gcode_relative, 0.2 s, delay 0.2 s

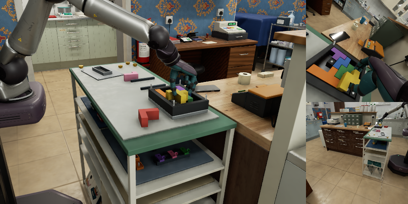R 645 -216 950, 1 2 -100, 99 11 1, 41, tips 15 19 124, 24 75 125, 6 75 125, -11 43 56, -22 42 51. Base. Camera 236 -1030 1294, 32 86 -40, 94 -34 2

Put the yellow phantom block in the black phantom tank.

G91 G1 X0.3 Y0.4 Z-7.6 A0.0 B0.0 C0.0 S26.3
M100 (thumb) 0.0 -5.1 1.9
M100 (index) 0.2 3.1 0.9
M100 (middle) 0.5 2.1 0.1
